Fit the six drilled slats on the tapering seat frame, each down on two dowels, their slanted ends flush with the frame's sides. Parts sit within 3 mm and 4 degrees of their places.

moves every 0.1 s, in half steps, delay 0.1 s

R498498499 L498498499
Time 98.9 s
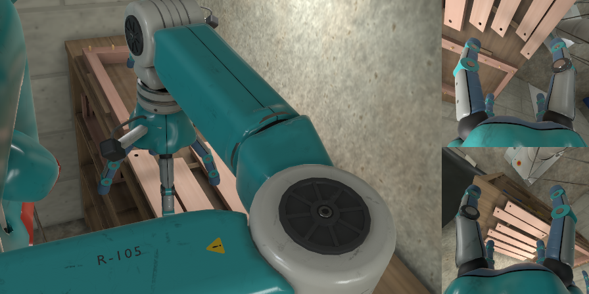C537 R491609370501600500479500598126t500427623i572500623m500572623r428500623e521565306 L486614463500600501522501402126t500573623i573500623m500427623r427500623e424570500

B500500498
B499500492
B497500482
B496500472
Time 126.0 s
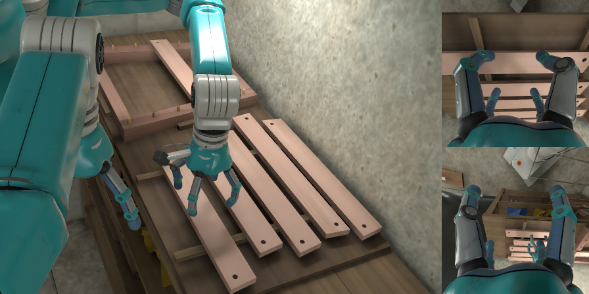C537 R467612360501600500529500596126t500427623i572500623m500572623r428500623e462571289 L507657415499600500406499534087t500550623i550500623m500450623r450500623e492584483

hold
hold
hold
L498514499
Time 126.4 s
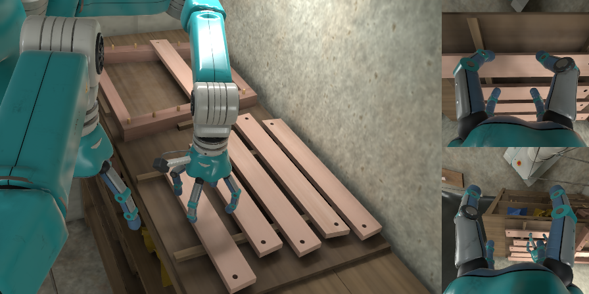C537 R467612360500600500529500596126t500427623i572500623m500572623r428500623e462572289 L507658415500600500406500534087t500550623i550500623m500450623r450500623e492585483

L499534497
L498538499
L500530500
L497516501
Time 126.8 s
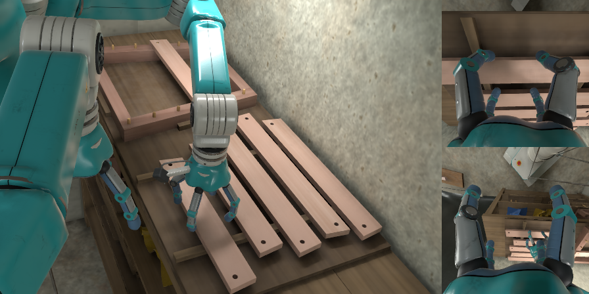C537 R467612360500600500529500596126t500427623i572500623m500572623r428500623e462572289 L507665414499600500406499534087t500550623i550500623m500450623r450500623e492589481

hold
hold
hold
L502498501t500491500i492500500m500509500r509500500
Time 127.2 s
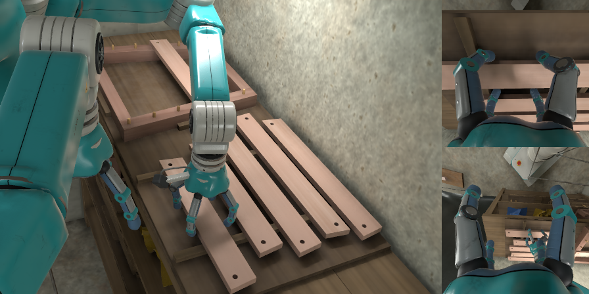C537 R467612360500600500529500596126t500427623i572500623m500572623r428500623e462572289 L507667414500600500406500534087t500550623i550500623m500450623r450500623e492590481

L503498502t500488500i488500500m500512500r513500500
Lt500489500i488500500m500512500r512500500
Lt500500499i496500500m500501500r505500500
Lt500491498i488500498m500513498r513500498
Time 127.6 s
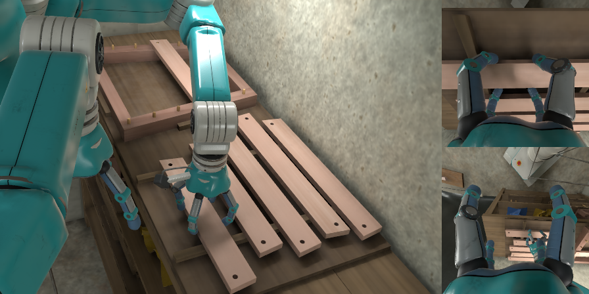C537 R466612360500600500529500596126t500427623i572500623m500572623r428500623e462572289 L508667414499600500406500534074t500544624i544500623m500456623r456500623e492590481

L499494502t500482496i474500494m500526494r526500494
L499478502t500474493i465500488m500535488r535500488
L500458500i466500489m500534489r534500489
L501436498
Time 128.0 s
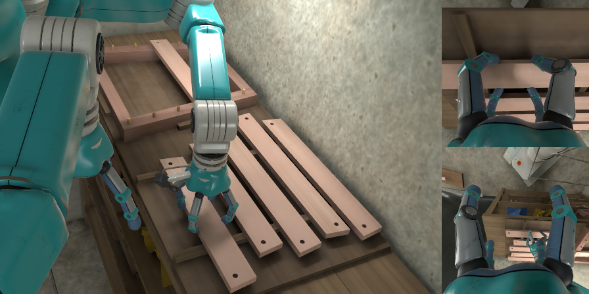C537 R467612360500600500529500596126t500427623i572500623m500572623r428500623e462572289 L508664415500600500406500534070t500542623i542500623m500458623r458500623e492588482

L498426499t500477494
L498432499
L497450501
L497472501
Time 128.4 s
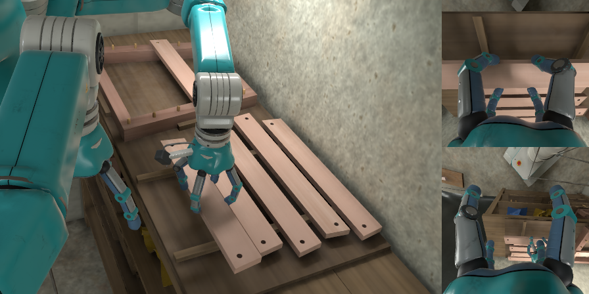C537 R467612360500600500529500596126t500427623i572500623m500572623r428500623e462572289 L508651414500600500406500534070t500542623i542500623m500458623r458500623e492581484

hold
hold
L500496500
L499496504
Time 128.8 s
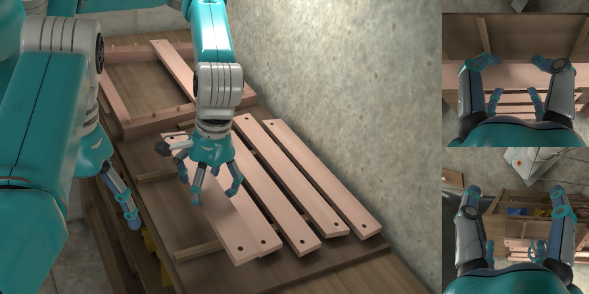C537 R467612360500600500529500596126t500427623i572500623m500572623r428500623e462572289 L508649415500600500406500534070t500542623i542500623m500458623r458500623e492581484

L497494522
L497494548
L495496580
L493496608
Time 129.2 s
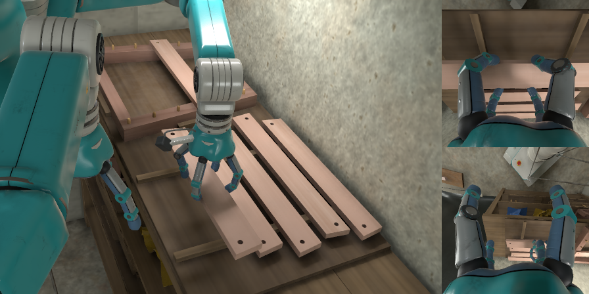C537 R467612360500600500529500596126t500427623i572500623m500572623r428500623e462572289 L508649422500600500406500534070t500542623i542500623m500458623r458500623e486578492

L493496625
L493494633
L493494633
L493496633
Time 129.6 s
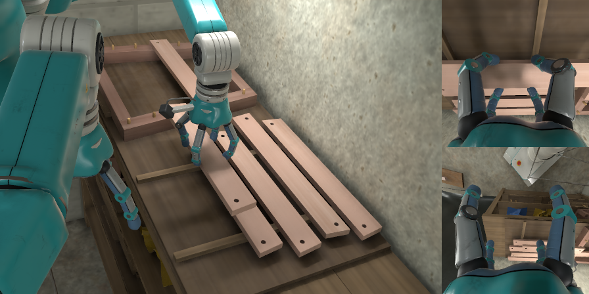C537 R466612360500600500529500596126t500427623i572500623m500572623r428500623e462572289 L507649449500600500406500534070t500542623i542500623m500459623r459500623e468568507

L493496633501498503500
L494494635
L494494635
L493496633
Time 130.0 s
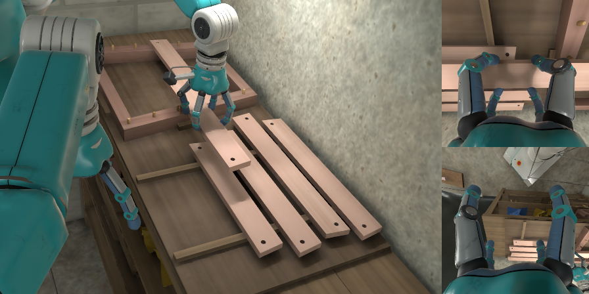C537 R467612360500600500529500596126t500427623i572500623m500572623r428500623e462572289 L507649479500600500406500533070t500542623i542500623m500459623r459500623e452559513

L493496633
L495494631
L493494633500500500500
L493494633
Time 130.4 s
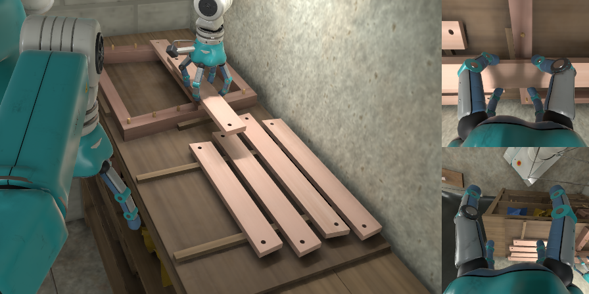C537 R466612360500600500529500596126t500427623i572500623m500572623r428500623e462572289 L506649508500600500406500533070t500542623i542500623m500459623r459500623e446554514

L493496633
L496496629500502500500
L496500622
L495506609
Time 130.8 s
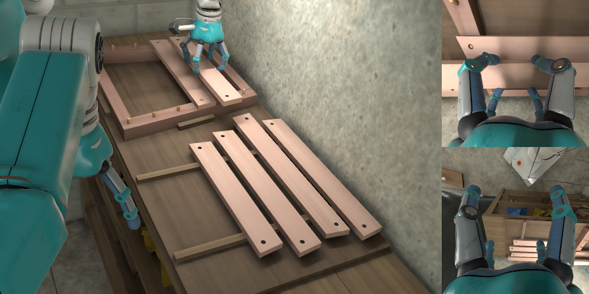C537 R466612360501600500529500596126t500427623i572500623m500572623r428500623e462572289 L505649537500600500406500534070t500542623i542500623m500459623r459500623e449559514

L496516579
L499522545i467501489r533501489
L499514519i467501489r533501489
Li467501489r533501489
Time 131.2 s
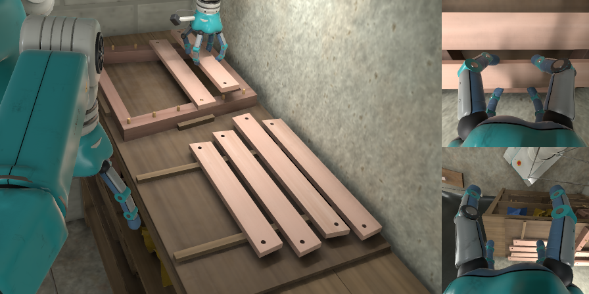C537 R467612360501600500529500596126t500427623i572500623m500572623r428500623e462572289 L505654551500600500406500534070t500542623i542500623m500459623r459500623e453566514

L497494501i467501489r533501489
Li467501489r533501489
L500496500i467501489r533501489
L500506500i467501489r533501489
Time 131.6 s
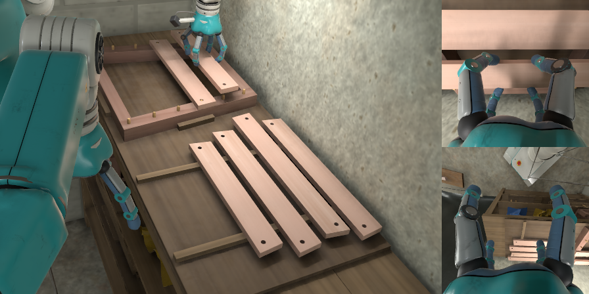C537 R466612360500600500529500596126t500427623i572500623m500572623r428500623e462572289 L505654552500600501406500534070t500542623i542500623m500459623r459500623e453566514

L501516498i467502489r533502489
L498520499i467502489r533502489
L498518499i467502489r533502489
L498518499i467502489r533502489
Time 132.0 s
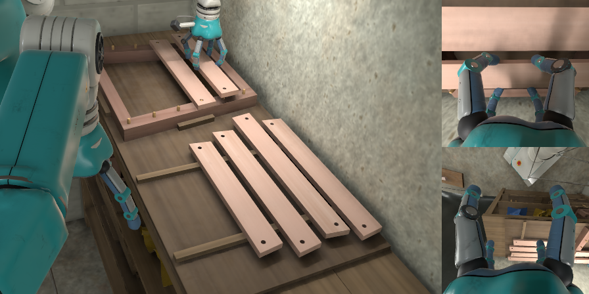C537 R467612360500600500529500596126t500427623i572500623m500572623r428500623e462572289 L505658552500600501406500534070t500542623i542500623m500459623r459500623e455569514

L500516500i467502489r533502489
L500510500i467502489r533502489
Li467502489r533502489
Li467502489r533502489
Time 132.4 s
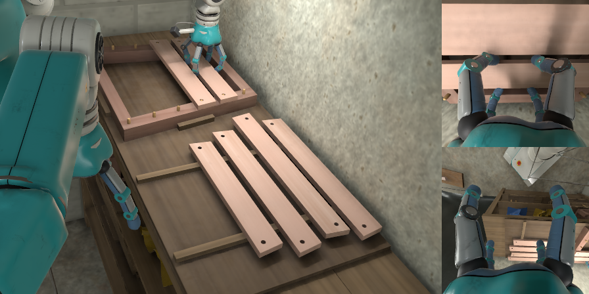C537 R466612360501600500529500596126t500427623i572500623m500572623r428500623e462572289 L505661552500600501406500534070t500542623i542500623m500459623r459500623e455570514

Li467502489r533502489
Lt500483496i474501493m500525493r525501493
Lt500494499i491501499m500509499r509501499
L500498500t500501500i501500500m500499500r499500500
L500496500t500502500i502500500m500498500r498500500
L498490499t500503500i503500500m500497500r497500500
L499472497t500504500i504500500m500496500r496500500
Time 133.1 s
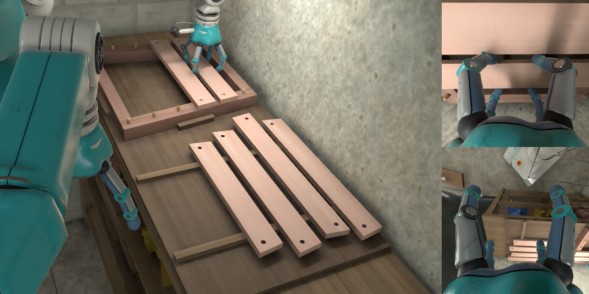C537 R466612360500600500529500596126t500427623i572500623m500572623r428500623e462572289 L505661552500600501406500534075t500545623i544500623m500456623r456500623e455570514

L501452488t500506500i507500500m500494500r494500500
L504442457
L510446423t500502500i503500500m500497500r497500500
L517466396
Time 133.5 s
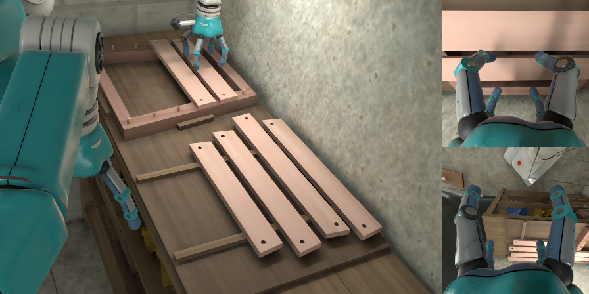C537 R466612360500600500529500596126t500427623i572500623m500572623r428500623e462572289 L506652545500600501406500534086t500550623i550500623m500451623r451500623e450561514

L519486378
L520496372
L520498372
L522498370
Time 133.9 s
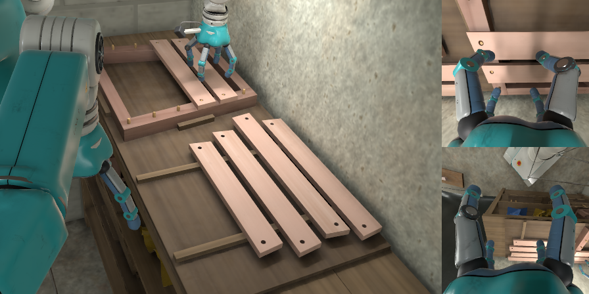C537 R466612360500600500529500596126t500427623i572500623m500572623r428500623e462572289 L510649518500600501406500534086t500550623i550500623m500450623r450500623e449557514

L522498370
L520498369
L520498369
L520496369
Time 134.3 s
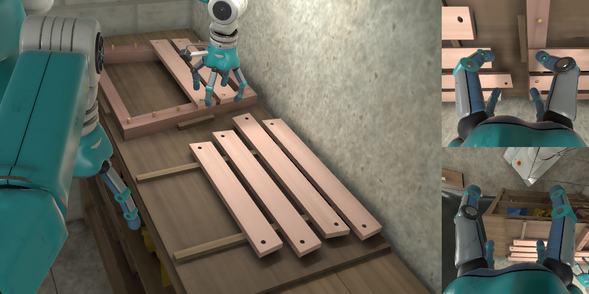C537 R466612360500600500529500596126t500427623i572500623m500572623r428500623e462572289 L514649489500600500406500534086t500550623i550500623m500450623r450500623e456563512

L522496370501500498500e562534476
L522498370
L522498370
L520498369
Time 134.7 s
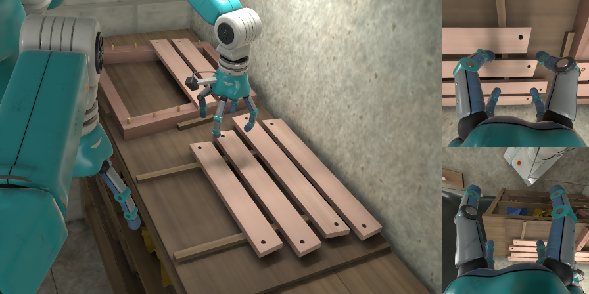C537 R466612360501600500529500596126t500427623i572500623m500572623r428500623e462572289 L519649461500600500406500534086t500550623i550500623m500450623r450500623e471571505

L520500372
L517510384
L514524403
L508534441e537528455
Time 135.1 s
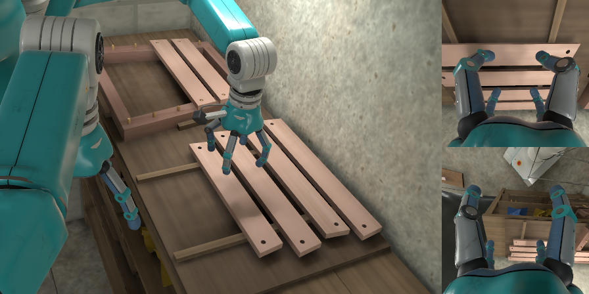C537 R467612360501600500529500596126t500427623i572500623m500572623r428500623e462572289 L523651434499600500406499534086t500550623i550500623m500450623r450500623e486581492

L502536472
L498522492
hold
hold
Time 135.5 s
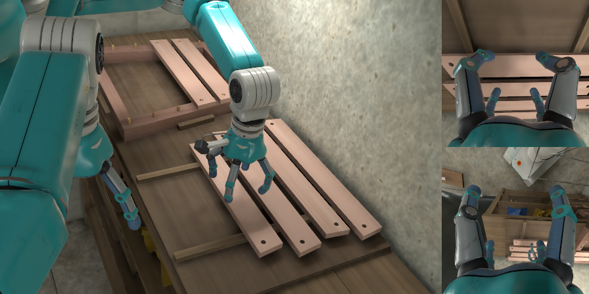C537 R466612360500600500529500596126t500427623i572500623m500572623r428500623e462572289 L524658428499600500406499534086t500550623i550500623m500450623r450500623e489584488

hold
hold
L499516502
L498536503
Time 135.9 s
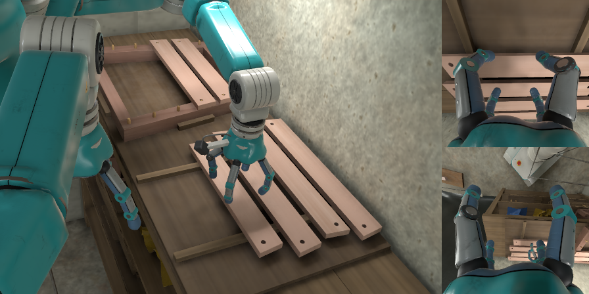C537 R467612360500600500529500596126t500427623i572500623m500572623r428500623e462572289 L524658428500600500406500534086t500550623i550500623m500450623r450500623e489585488

L498540503
L499530502
L497516501
hold
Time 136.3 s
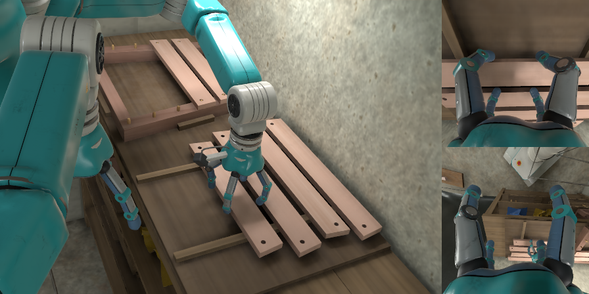C537 R467612360500600500529500596126t500427623i572500623m500572623r428500623e462572289 L524667429499600500406499534086t500550623i550500623m500450623r450500623e489589487

hold
hold
L502498501t500491500i491500500m500509500r509500500
L503498502t500487500i488500500m500512500r513500500
